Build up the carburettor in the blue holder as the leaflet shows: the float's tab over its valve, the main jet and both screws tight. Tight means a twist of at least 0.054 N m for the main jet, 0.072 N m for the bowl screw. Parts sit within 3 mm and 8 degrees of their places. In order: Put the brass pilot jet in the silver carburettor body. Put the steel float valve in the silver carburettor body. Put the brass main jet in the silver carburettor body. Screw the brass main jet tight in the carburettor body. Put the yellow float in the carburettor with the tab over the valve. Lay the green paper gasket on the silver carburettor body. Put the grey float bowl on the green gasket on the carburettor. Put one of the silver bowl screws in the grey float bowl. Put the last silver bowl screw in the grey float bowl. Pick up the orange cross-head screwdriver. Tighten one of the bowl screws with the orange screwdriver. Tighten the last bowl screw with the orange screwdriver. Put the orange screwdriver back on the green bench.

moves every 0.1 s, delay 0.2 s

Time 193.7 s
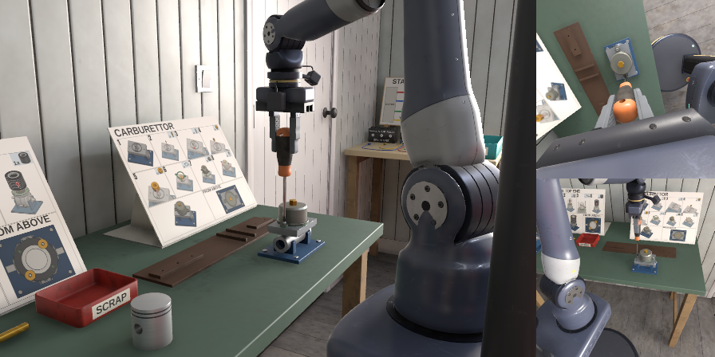C512 R510542494502600502580499441031e555456427

R501502501500558500500
R501502501500558501500
R501502500500556501500
R501501500500550500500
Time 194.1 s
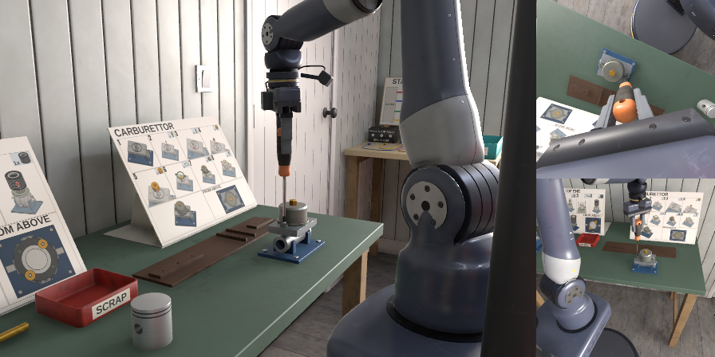C512 R510542494503600500507499400031e554456428

R501499500500531500500
R501496500500509500500
R500496500500486500500
R500497500500467499500
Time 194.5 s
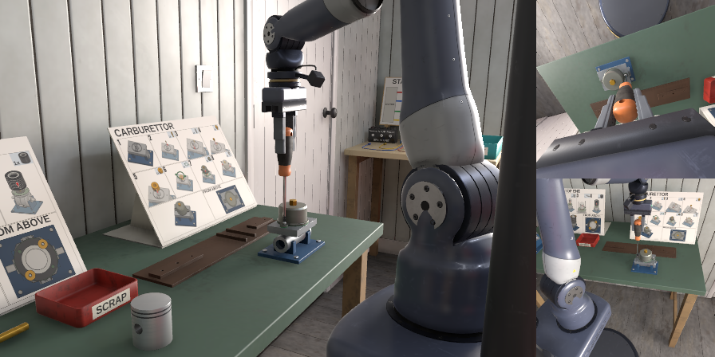C512 R510542494502600498451500413031e554456429

R500499500501453499500
R500500499501446500500
R501499499500442500500
R501499499500442500500
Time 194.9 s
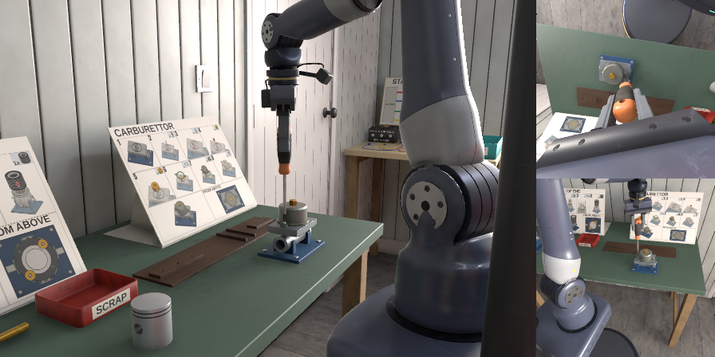C512 R510541494503600500504500400031e554456428

R501500499500442500500
R501500499500442500500
R501499500500442499500
R501499500501442499500
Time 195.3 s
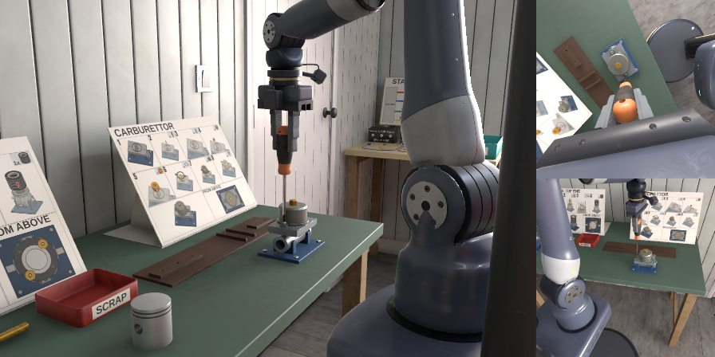C512 R510541494502600502580500441031e555455427

R501499500501442500500
R501499500500442500500
R501500500500442499500
R501500500500442499500
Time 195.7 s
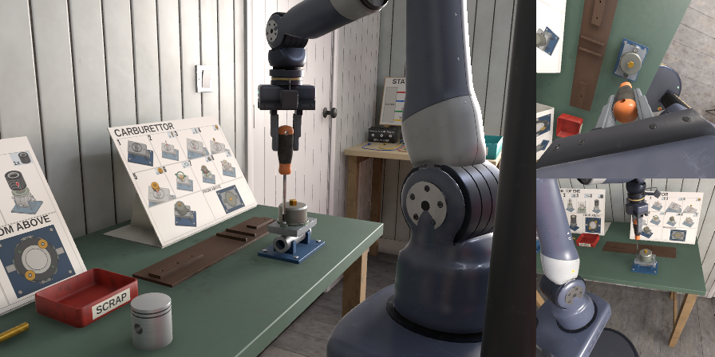C512 R510541494499600503597500525031e556455426

R501500500500441500500
R501499500500441500500
R501499500501442500500
R501500500501442500500
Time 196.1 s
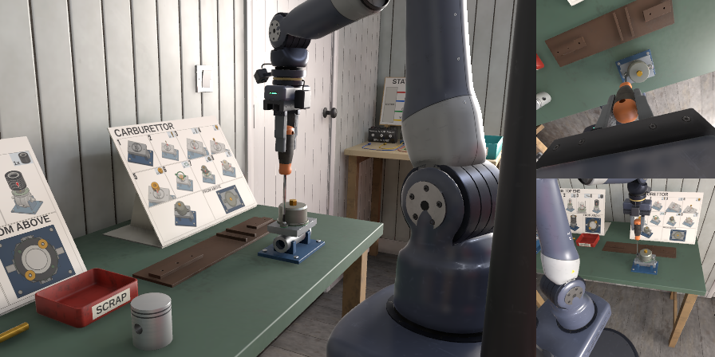C512 R510541494497600501542500591031e556455426

R501500500501442499500
R501499501500442499500
R500499501500443500500
R500500500500450500500
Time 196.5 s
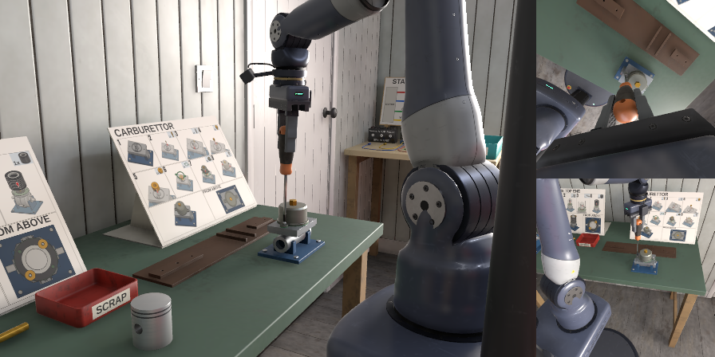C512 R510541494498600499456500590031e556455427

R500503499501470500500
R500505500501490500500
R501503500
hold
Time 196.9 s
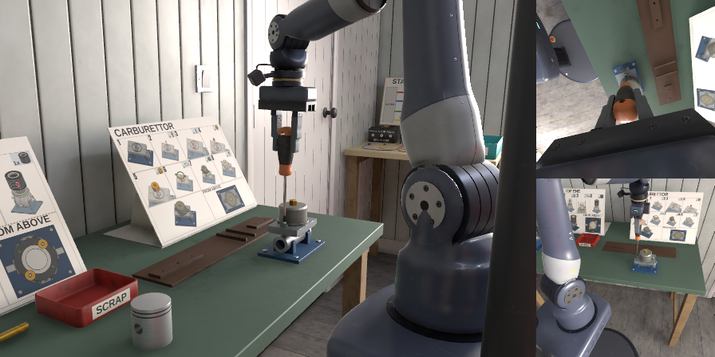C512 R510542494499600498414500550031e555456428

hold
R501502500500522500500
R501502500500544500500
R501502499499554500500
R500502499499557501500
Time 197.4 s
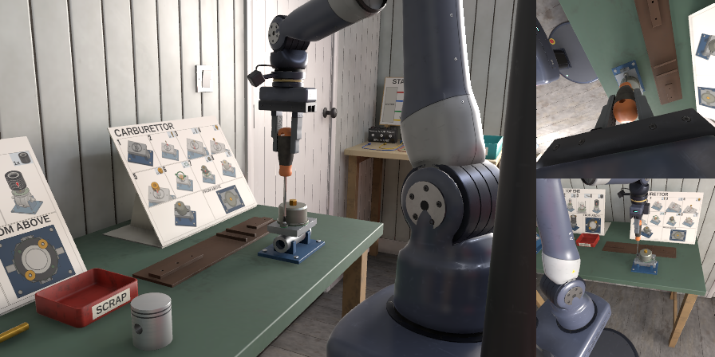C512 R510542494498600498420500561031e555456428

R500502499500558501500
R500502499499558500500
R500502500499559501500
R500502500499559501500
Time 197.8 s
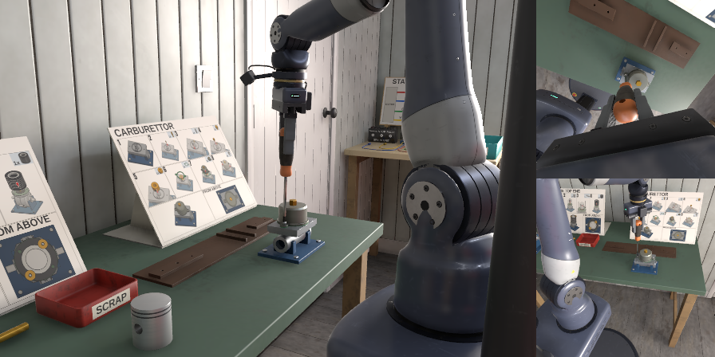C512 R510542494497600500491499600031e556455426

R500502500500558501500
R499502500500559501500
R499502500500558501500
R499502500500558501500
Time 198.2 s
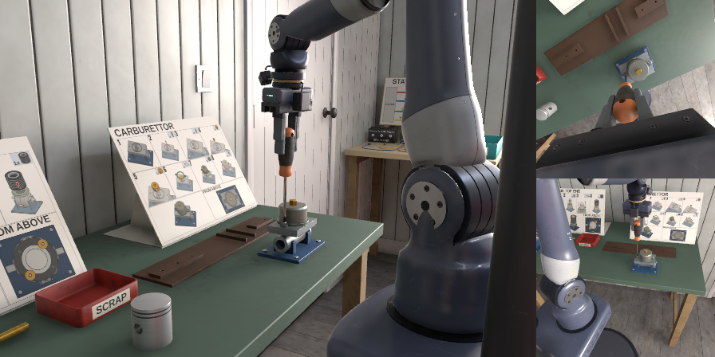C512 R510542494498600502571500571031e556455426

R500502501500559501500
R500502501500558501500
R500502501500558501500
R500502501500558501500
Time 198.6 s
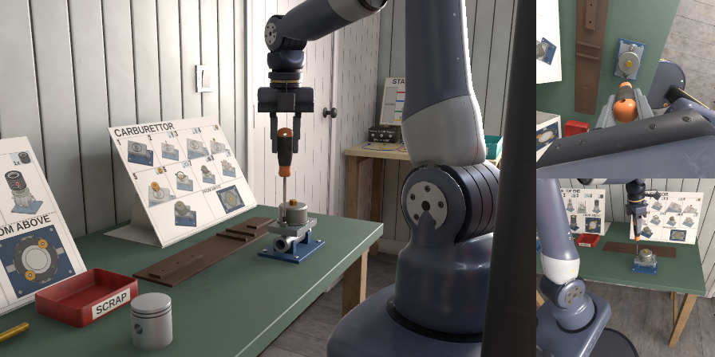C512 R510542494501600503600499490031e555455426

R500502501500557501500
R500502501500558501500
R501502501500558501500
R501502501500559501500
